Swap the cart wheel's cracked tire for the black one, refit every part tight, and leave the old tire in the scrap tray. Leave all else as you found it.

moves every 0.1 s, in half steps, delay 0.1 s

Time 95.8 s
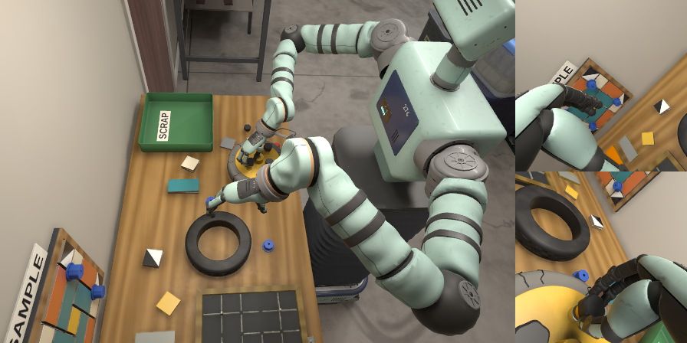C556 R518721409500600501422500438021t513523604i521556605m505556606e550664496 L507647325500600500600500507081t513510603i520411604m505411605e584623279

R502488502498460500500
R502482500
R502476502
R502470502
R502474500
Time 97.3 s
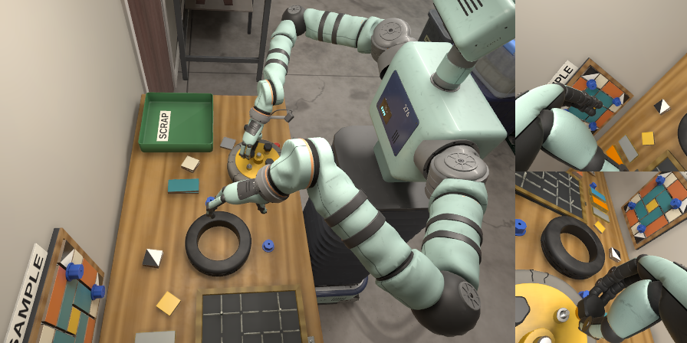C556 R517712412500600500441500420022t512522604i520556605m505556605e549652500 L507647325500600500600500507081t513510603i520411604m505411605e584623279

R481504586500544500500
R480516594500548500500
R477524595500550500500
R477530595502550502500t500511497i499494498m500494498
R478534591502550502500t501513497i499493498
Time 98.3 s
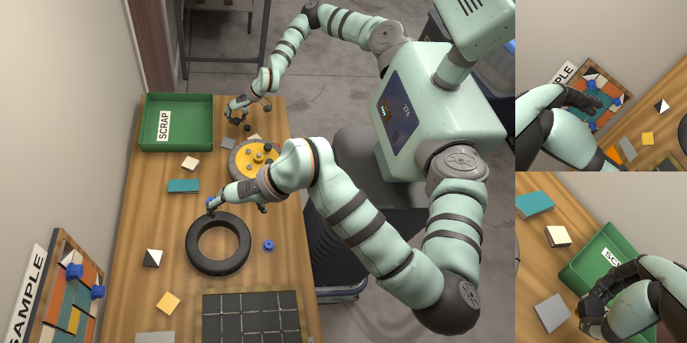C556 R504729461500600500400500500021t512522604i520556605m506555606e567657519 L507647325500600500600500507081t513510603i520411604m505411605e584623279

R485564570500550502500
R487568559502548502500
R492564539502540500500
R496556520500530500500
R501544506500518500500
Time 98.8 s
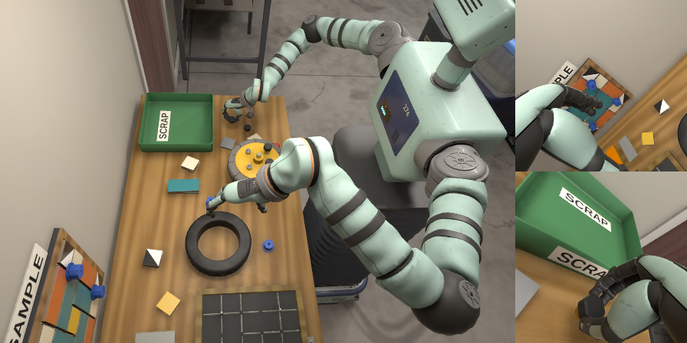C556 R501747477500600499409501542021t512522604i520556605m506555606e569668516 L507647326500600500600500507081t513510603i520411604m505411605e584623279

R502532500502508500500e494520482
R502526498e493512486
R502518498t501510498i499495499m500495498
R502508498t500503499i500498499m500498499
R502502500500498500500t500499500i500501500m500501500
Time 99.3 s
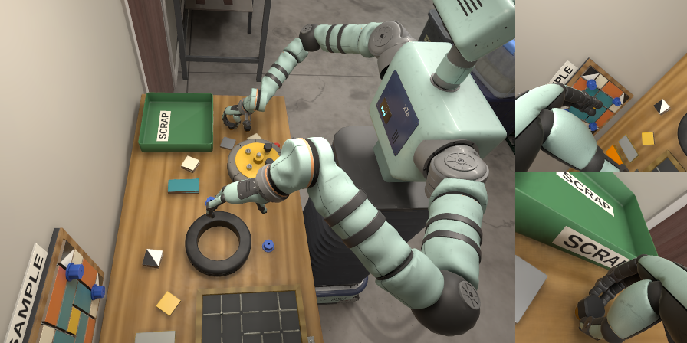C556 R500755477500600500412500547022t512522604i520556605m506555606e568674512 L507647325500600500600500507081t513510603i520411604m505411605e584623279

R502498500t500499500m500501500
Rt500499500i500502500m500502500
Rt500498500i500503500m500503500
Rt500494500i500506500m500508500
Rt500495500m500506500
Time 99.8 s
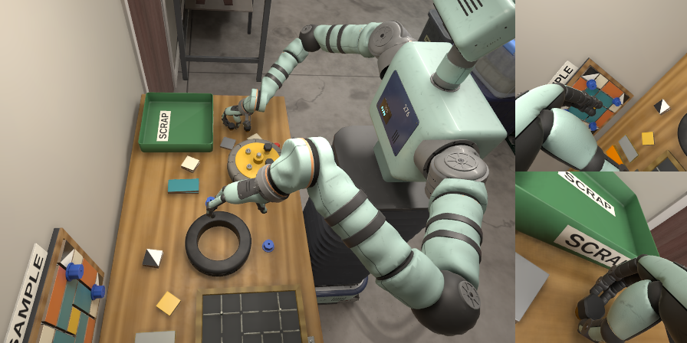C556 R500755477500600500412500547028t512519604i520559605m506559606e568674512 L507647325500600500600500507081t513510603i520411604m505411605e584623279

Rt501497500
hold
R502498498
hold
hold
R500496500
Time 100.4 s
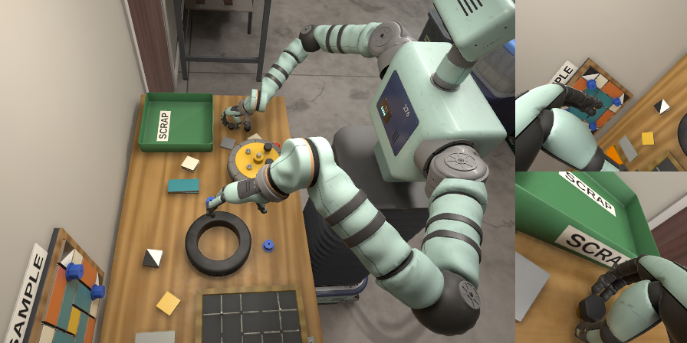C556 R500756477500600500412500547036t513515604i520564605m506564606e568675512 L507647325500600500600500507081t513510603i520411604m505411605e584623279

hold
R502490500
R502478500
R502462500t500503500i500499500m500498499
R502448498t500508499i499496500m500495499
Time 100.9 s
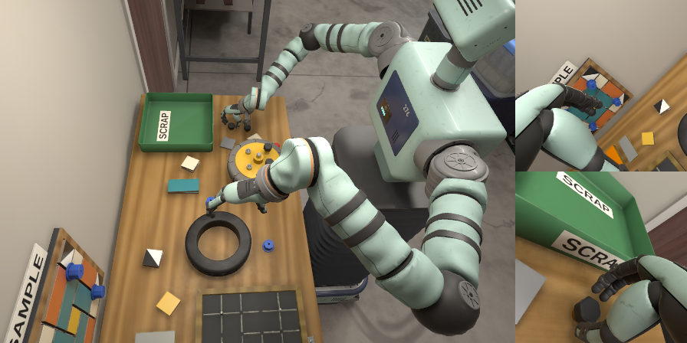C556 R500752477500600500412500547036t513515604i520564605m506564606e568673513 L507647325500600500600500507081t513510603i520411604m505411605e584623279

R506434491500496500500t500503500i500498500m500498500
R513426478500492500500t500499500
R521424461500492500500i500501500m500502500e495464513
R531426443500490500500m500501500e487470503
R538432428500490500500
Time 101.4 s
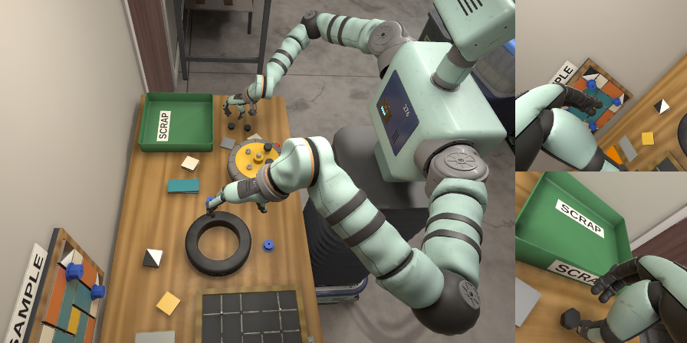C556 R504734471500600500409500542032t513518604i520562605m506562605e568665517 L507646325500600500600500507081t513510603i520411604m505411605e584623279

R542440419498490500500
R543448415498488498500
R545454414500488498500
R546460412500490500500
R546466410500490500500e458510448
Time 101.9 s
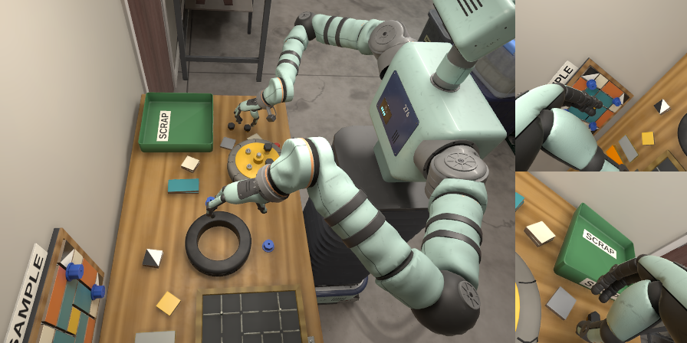C556 R515719448500600500405500532032t513517604i520562605m506562605e562664512 L507647325500600500600500507081t513510603i520411604m505411605e584623279

R548470408500488500500
R548474408500488500500
R548480408500490498500
R548488408498490498500
R544500419498490500500
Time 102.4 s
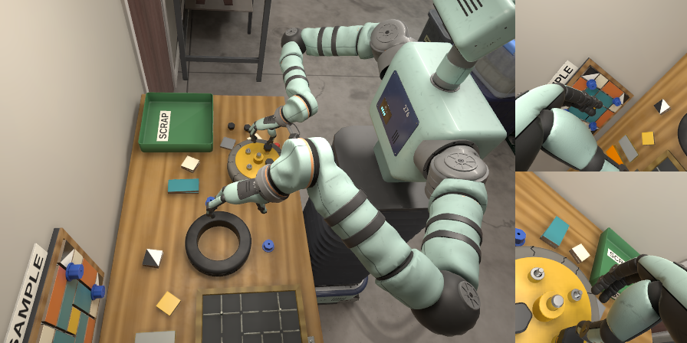C556 R528713422500600500402500522032t513517604i520562605m506562605e551668494 L507647325500600500600500507081t513510603i520411604m505411605e584623279

R533514440500492500500
R522524464500494500500
R511530486
R504528501
R503524505
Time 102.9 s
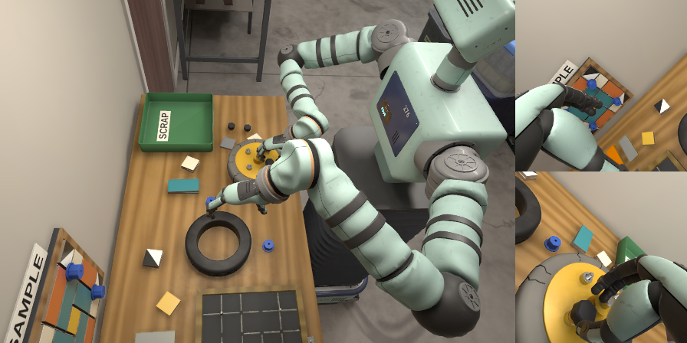C556 R534719410500600500401500517032t513517604i520562605m506562605e548673480 L507647325500600500600500507081t513510603i520411604m505411605e584623279

R502516502t500504500i500495500m500495500
R502506502500498500500
Rt500504500i500495500m500495500
Rt500503500i500495500
Rt500503501i501500500m500500499
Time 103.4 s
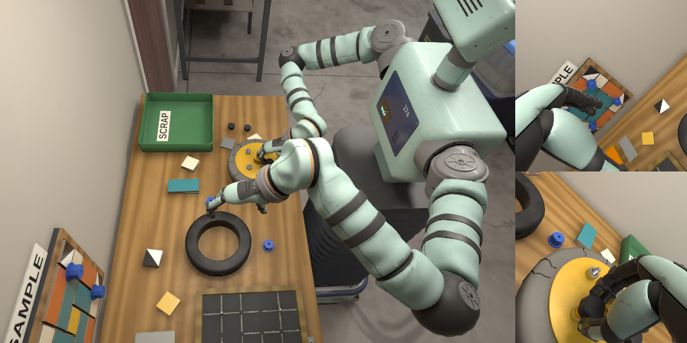C556 R534722410500600500401500516024t513521604i520557606m506558606e549676481 L507647325500600500600500507081t513510603i520411604m505411605e584623279

Rt500503499i500498499m500497499
Rt501510497i499495498m500494498
Rt501516495i498491498m499490497
R502498500500492500500t501517495i498491498
R502498502498454500500i499490498m499490497
R502498502498412500500t502517495m500491497e503448572
R502498502500394500500
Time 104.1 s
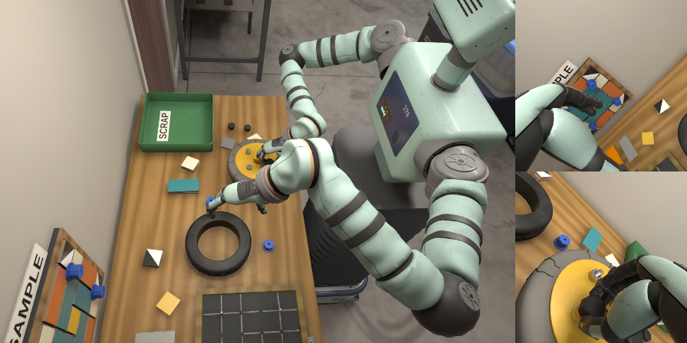C556 R534723410500600500400500501021t513522604i520556605m505556605e550674485 L507647325500600500600500507081t513510603i520411604m505411605e584623279

R502498502500390500500
R502498502498388498500
R502498500498392498500e488412526
R502498500498412500500
R502498500498430500500e474416478
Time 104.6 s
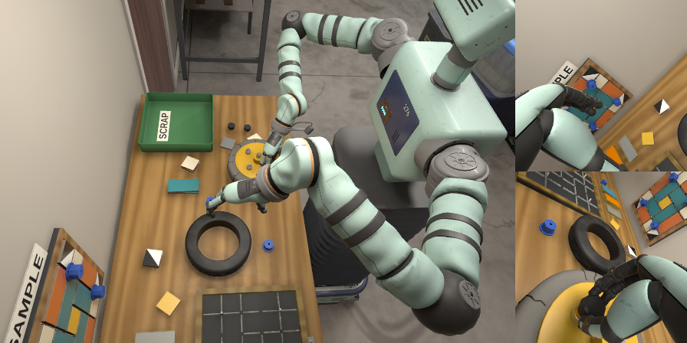C556 R534723410500600501448501415021t513522604i520556605m505556605e549653500 L507647325500600500600500507081t513510603i520411604m505411605e584623279

R504498499498438498500
R502498500500444498500
R498496502500452502500
R498496500500454502500e503538507
R502498500500452500500t498518495i498491497m500493498
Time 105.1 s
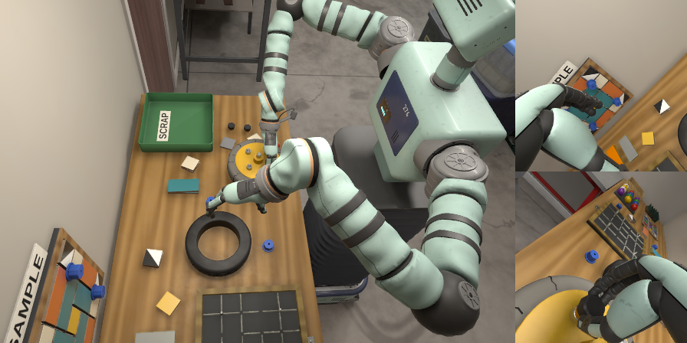C556 R533723410500600500503500400021t515522604i521556606m505555605e542633490 L507647325500600500600500507081t513510603i520411604m505411605e584623279

R502498502500454500500
R502498500500440500500
R500498498500414500500
R502498498500396500500t497517494m500492497
R502498498500390500500e477520417
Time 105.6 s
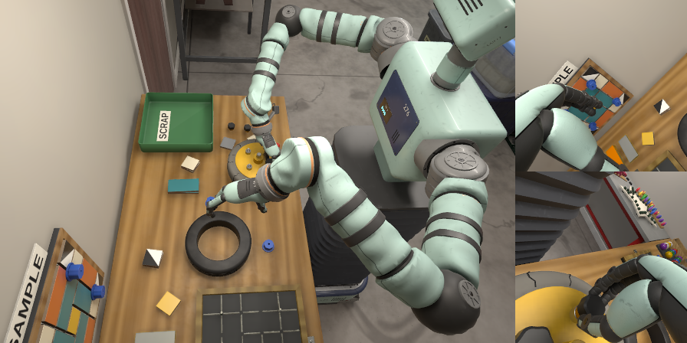C556 R533722410500600500557500418021t515523604i520556605m505556605e542648489 L507647326500600500600500507081t513510603i520411604m505411605e584623279

R502496498500390500500
R502496498500390500500
R502496498502390500500e490498406
R502496498502390502500
R502496498502396502500
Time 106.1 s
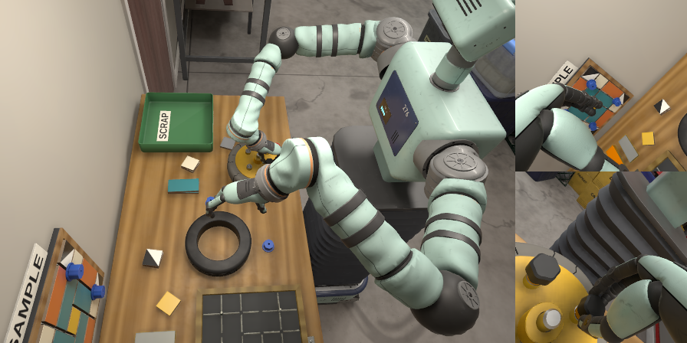C556 R534722410501600500600499508021t514523604i520556605m505556605e538650466 L507647325501600500600499507081t513510603i520411604m505411605e584623279

R502496498502408502500
R502496498502436502500t498509498i499495499m500496499
R502496498500470500500t500499500i500499500m500499500
Ri500501500m500501500
Rt500498500i500501500m500501500
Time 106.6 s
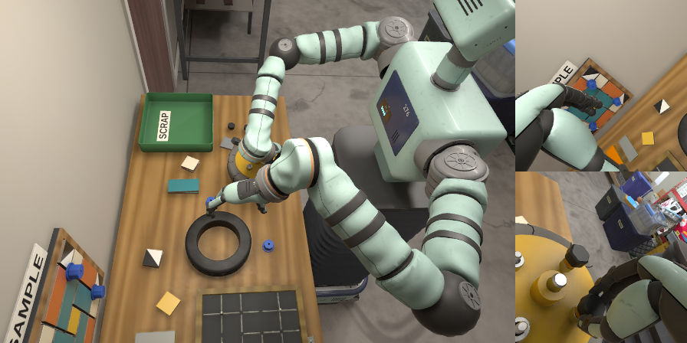C556 R534722410501600500572499570022t515522604i521557606m505557606e538650455 L507647325500600500600500507081t513510603i520411604m505411605e584623279

R502498502502524502500t500498500i499501500m500502500
R502498502502568502500t500497500i499502500m500502500
R499498504500598502500t500497500i500503499m500503499e496500546
R499498506500608500500
R501498506500610500500t499499500i500501500m500502500
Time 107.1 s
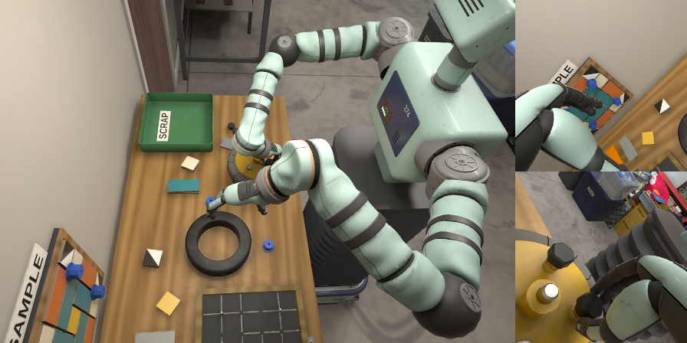C556 R534722409500600500595500532029t515519604i520561606m505560606e537650460 L507647325500600500600500507081t513510603i520411604m505411605e584623279

R503496505500610500500t499499500
R503498505498608500500m500501500e516496589
R502498502498608502500
R502498502500610502500t499499501
R503498503500610500500e520468561
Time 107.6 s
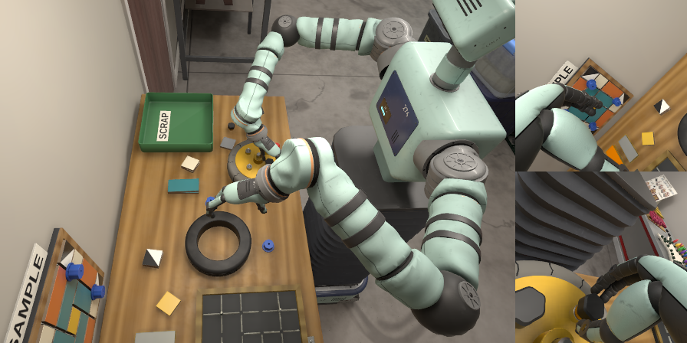C556 R533722410500600501575501434032t514518604i520562606m505562605e541649484 L507647325500600500600500507081t513510603i520411604m505411605e584623279

R503498503498594500500t499500500
R502496502498566502500
R502496500500550502500
R504496501500544500500
R508496500498542498500
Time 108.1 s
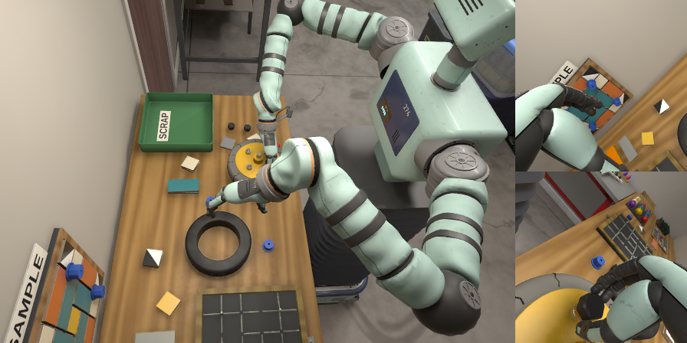C556 R533722410500600501507501400032t513517604i520562606m505562605e543636491 L507647325500600500600500507081t513510603i520411604m505411605e584623279

R511498498500556498500e524576550
R505500503500582500500e541628566
R496498509499600504500
R497494505499608504500
R500496500499610504500
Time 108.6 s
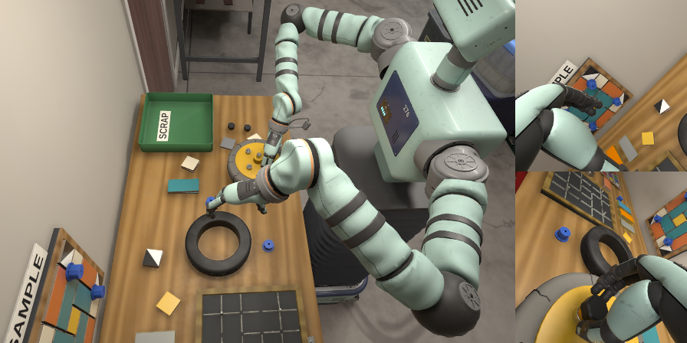C556 R534723410502600501445501417032t513517604i520562606m505562605e549653500 L507646325500600500600500507081t513510603i520411604m505411605e584623279

R501498496502610502500
R501498496502610502500t500505500i500494500m500495500e493570421
R502498498502610502500
R504498501502588502500i500494500m500495500e496544423
R504496501504542501500t500499500i500494500m500495500
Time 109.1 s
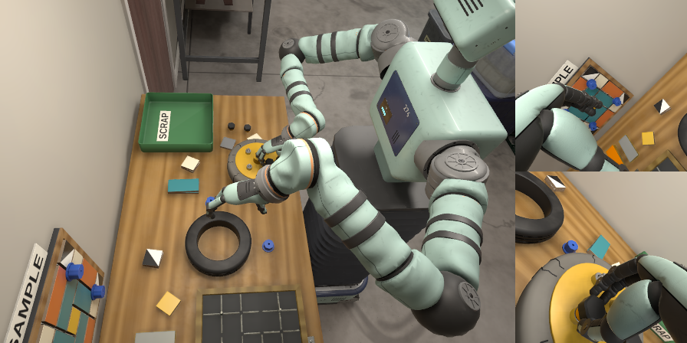C556 R534722410501600499400501507025t513520604i520558606m505558605e549674484 L507647325501600500600499507081t513510603i520411604m505411605e584623279

Rt500502499i499498499m500499499
Rt501510498i499495498m500496498
R505498505500480500500t502517496i498492497m500492497
R503498505500436500500t502518495i498490497m500491497
R503498505500404500500t501518495i498489497m500491497e506452579
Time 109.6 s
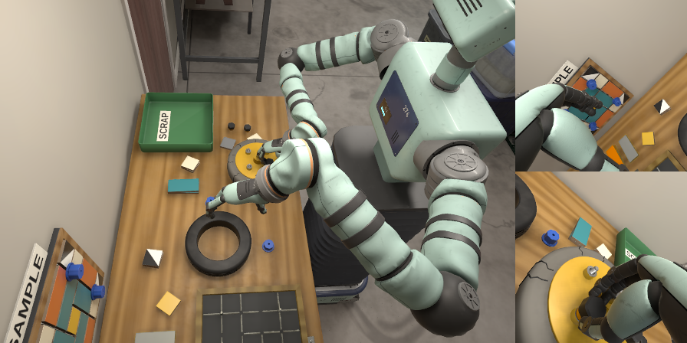C556 R534722410500600500402500520021t513522604i520555605m505557605e549675480 L507647325500600500600500507081t513510603i520411604m505411605e584623279

R501498504500390500500t500517495i499489497
R502498502500388500500
R502498502500388500500t499517495
R502498502498392498500e490412528
R502498502498402498500
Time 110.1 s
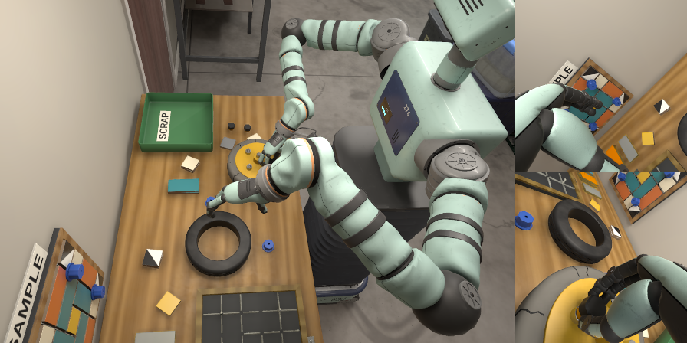C556 R534722410500600501430501429020t514522604i521555605m505556605e550659499 L507647325500600500600500507081t513510603i520411604m505411605e584623279

R504498501498410500500e464388459
R502496502498424500500e462392437
R495496503500442500500e479442457
R494496501500452502500
R498496502498450502500
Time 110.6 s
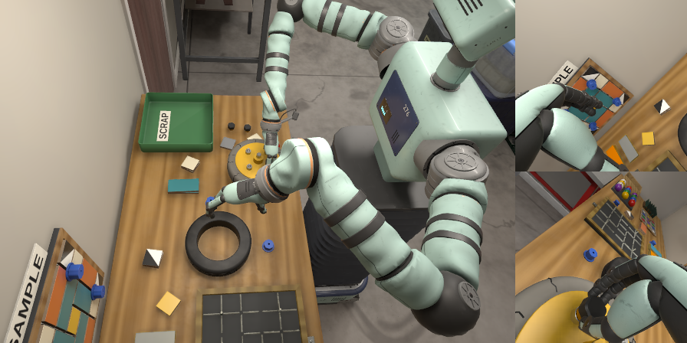C556 R534722410501600501500501400020t513522604i521554605m505556605e543635491 L507647325500600500600500507081t513510603i520411604m505411605e584623279

R498498502498432500500
R498498502500408498500
R498496500500394500500
R498496498498392500500e478526424
R500496498498390500500
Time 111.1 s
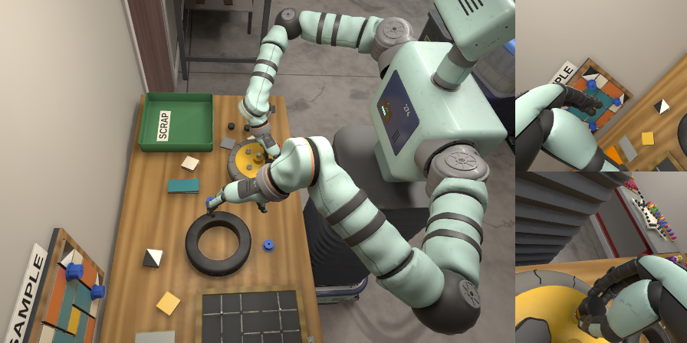C556 R534722411500600501567501426020t514523604i521555605m505556605e542649487 L507647326500600500600500507081t513510603i520411604m505411605e584623279

R501496496500390500500
R501496496500390500500e487498407
R503496497500390500500
R503496497502390502500
R503496497502390502500t498517494i498491497m500492497
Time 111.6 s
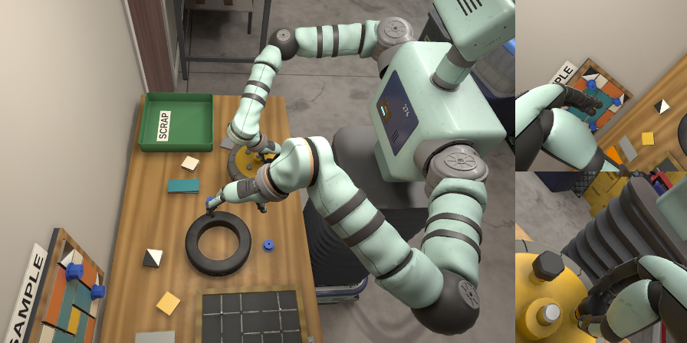C556 R534722410501600500598499520020t514522604i521555605m506556605e538650464 L507647326500600500600500507081t513510603i520411604m505411605e584623279

R503496497500420500500t499508498i499496499m500496499
R503496497500466500500t500499500i500499500m500499500
R504496499t500498500i500501500m500501500
Rt499498500
Rt499498500i499501500m500502500
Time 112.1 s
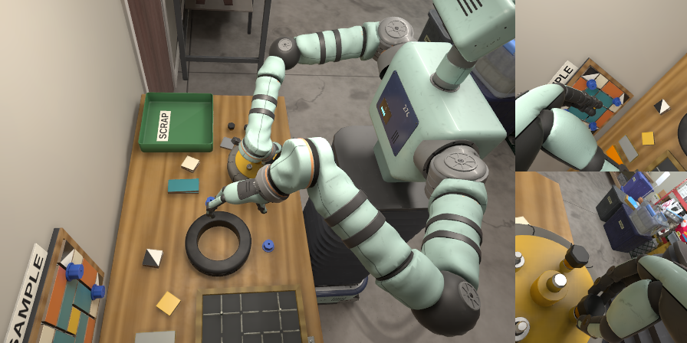C556 R534722410500600500572500570024t515521604i522557606m506558606e538650455 L507647325500600500600500507081t513510603i520411604m505411605e584623279

Rt499497500i499502500m500503500
Rt499496500i499505499m500504500
Rt499497500m500502500
Rt499499500i499503499
R501498506i499500500
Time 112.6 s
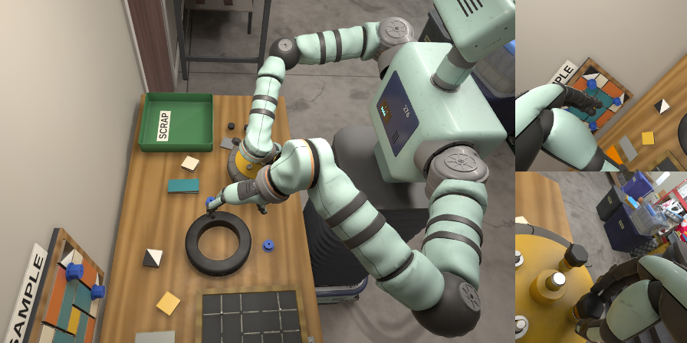C556 R534722410500600500572500570032t514517604i520562605m506562606e538650455 L507647325500600500600500507081t513510603i520411604m505411605e584623279

Ri500499500
hold
hold
R502498500500546500500
R502498502500592500500e498500538
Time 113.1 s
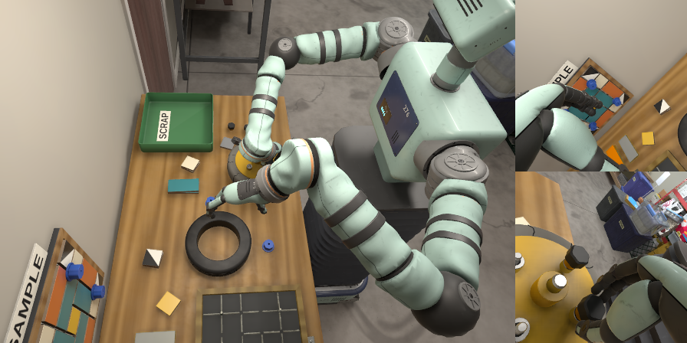C556 R534722410500600500572500570032t513517604i520562605m506562606e538650455 L507647325500600500600500507081t513510603i520411604m505411605e584623279

R501498504500608500500
R501498504500610500500
R501498504498610500500
R501498504498608500500e514500587
R503496503500608500500
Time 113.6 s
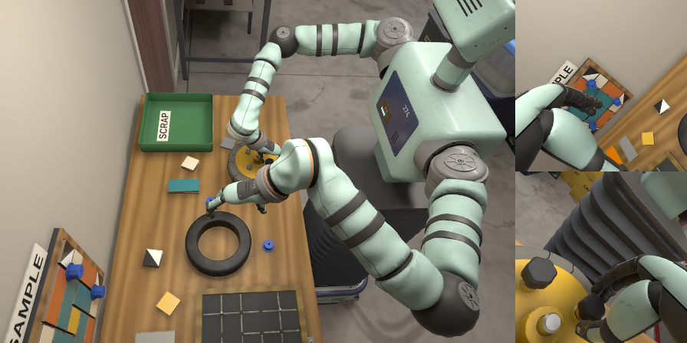C556 R533722410500600501598500480032t513517604i520562605m506562606e538651472 L507647325500600500600500507081t513510603i520411604m505411605e584623279

R503496503500610500500e523484585
R502498502498610502500
R502498502498606502500e517456555
R502496502498584502500
R502496500498560500500
